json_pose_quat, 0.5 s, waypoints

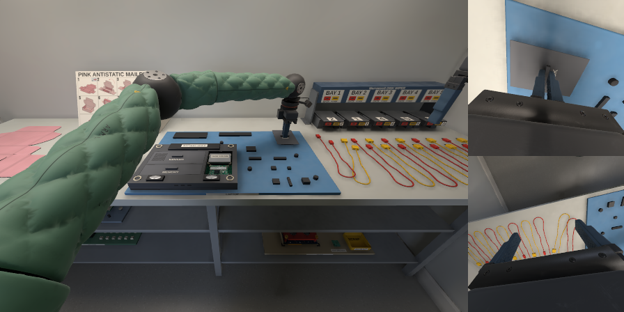R 525 -511 1103, 0 0 -100, 0 100 0, 110. L 876 -234 885, 0 0 -100, -100 0 0, 7. Head 0 33. Camera 149 -6 1257, 83 0 -56, 0 -100 -1
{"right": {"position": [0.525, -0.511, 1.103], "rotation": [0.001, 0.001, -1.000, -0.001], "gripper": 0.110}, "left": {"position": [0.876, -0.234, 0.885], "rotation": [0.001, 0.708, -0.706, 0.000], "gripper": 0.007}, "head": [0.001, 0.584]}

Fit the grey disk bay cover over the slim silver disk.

{"right": {"position": [0.524, -0.511, 1.104]}, "left": {"position": [0.863, -0.218, 0.931], "rotation": [0.001, 0.708, -0.706, 0.001], "gripper": 0.000}}
